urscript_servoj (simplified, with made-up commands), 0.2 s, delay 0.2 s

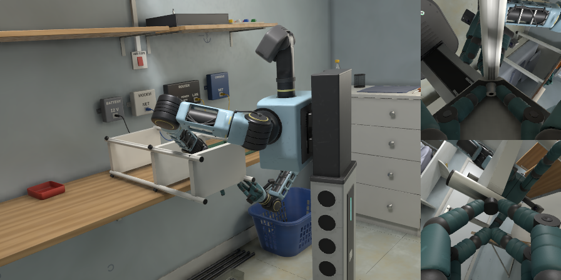R joints 14 43 -84 87 22 84 64, 267 -59 791, 23 72 66, 73 -58 37, 11, tips 18 -13 131, 19 14 131, -19 5 128, -19 -6 127. L joints 110 22 -131 109 -12 44 -86, 285 -39 834, -54 -55 -63, -17 -67 73, 112, tips 19 92 115, 19 -92 115, -19 -12 132, -19 13 133. Torso joints 593. Base. Camera -421 1307 1346, 50 -83 -23, -86 -50 -8
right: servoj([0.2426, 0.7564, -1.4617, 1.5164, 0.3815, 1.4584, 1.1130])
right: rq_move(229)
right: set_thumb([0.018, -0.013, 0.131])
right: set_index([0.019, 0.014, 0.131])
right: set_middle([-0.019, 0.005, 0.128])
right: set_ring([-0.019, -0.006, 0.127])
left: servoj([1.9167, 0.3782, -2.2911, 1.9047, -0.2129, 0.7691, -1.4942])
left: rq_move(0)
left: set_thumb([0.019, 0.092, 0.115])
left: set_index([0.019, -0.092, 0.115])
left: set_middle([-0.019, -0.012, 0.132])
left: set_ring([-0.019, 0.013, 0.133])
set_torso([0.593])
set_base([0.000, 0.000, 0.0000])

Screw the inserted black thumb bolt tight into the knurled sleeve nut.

right: servoj([0.4255, 0.7595, -1.7138, 1.5212, 0.4424, 1.4994, 2.0830])
right: rq_move(255)
right: set_thumb([0.018, 0.002, 0.125])
right: set_index([0.019, -0.010, 0.119])
right: set_middle([-0.019, -0.007, 0.121])
right: set_ring([-0.019, 0.007, 0.121])
left: servoj([1.9171, 0.3788, -2.2909, 1.9039, -0.2134, 0.7709, -1.4952])
left: set_index([0.019, -0.091, 0.116])
left: set_middle([-0.019, -0.006, 0.130])
left: set_ring([-0.019, 0.006, 0.130])
set_base([0.000, 0.000, -0.0002])
